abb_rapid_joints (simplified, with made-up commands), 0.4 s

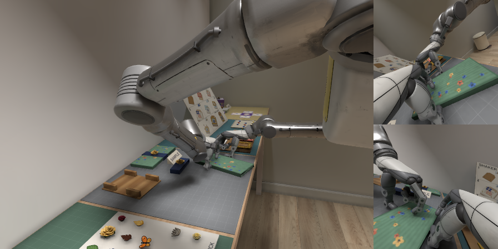R joints -11 40 -14 113 35 -27 24, 535 -341 15, 33 39 -86, 93 2 37, 15, tips 16 29 122, 18 73 124, 7 47 80, -11 44 71. L joints 74 9 -110 75 31 -1 48, 524 -255 13, 0 -25 -97, -5 97 -25, 29, tips 14 -19 123, 16 -82 123, 7 -47 80, -11 -44 71. Torso joints 784. Camera 97 542 426, 55 -79 -27, -83 -56 -4
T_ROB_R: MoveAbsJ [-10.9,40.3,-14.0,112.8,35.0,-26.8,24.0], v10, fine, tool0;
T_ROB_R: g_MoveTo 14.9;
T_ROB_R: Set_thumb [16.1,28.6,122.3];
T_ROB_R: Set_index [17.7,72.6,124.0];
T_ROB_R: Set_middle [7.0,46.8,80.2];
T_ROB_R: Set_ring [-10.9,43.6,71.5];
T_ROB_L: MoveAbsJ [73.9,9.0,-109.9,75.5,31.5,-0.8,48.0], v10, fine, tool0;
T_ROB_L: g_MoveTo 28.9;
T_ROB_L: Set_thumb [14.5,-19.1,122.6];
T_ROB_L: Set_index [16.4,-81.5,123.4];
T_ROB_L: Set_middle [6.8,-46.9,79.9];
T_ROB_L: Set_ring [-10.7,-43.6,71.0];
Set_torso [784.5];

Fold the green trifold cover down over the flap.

T_ROB_R: MoveAbsJ [-10.9,39.1,-13.9,113.2,33.9,-27.4,24.3], v20, fine, tool0;
T_ROB_R: g_MoveTo 12.8;
T_ROB_R: Set_thumb [16.1,30.8,122.5];
T_ROB_R: Set_index [17.7,72.4,124.0];
T_ROB_R: Set_middle [7.0,46.8,80.3];
T_ROB_R: Set_ring [-10.9,43.6,71.6];
T_ROB_L: MoveAbsJ [73.7,8.4,-109.8,74.8,31.6,-0.7,47.9], v10, fine, tool0;
T_ROB_L: g_MoveTo 14.4;
T_ROB_L: Set_thumb [16.5,-33.0,120.6];
T_ROB_L: Set_index [16.3,-81.5,123.5];
T_ROB_L: Set_middle [6.8,-46.9,80.0];
T_ROB_L: Set_ring [-10.7,-43.6,71.1];
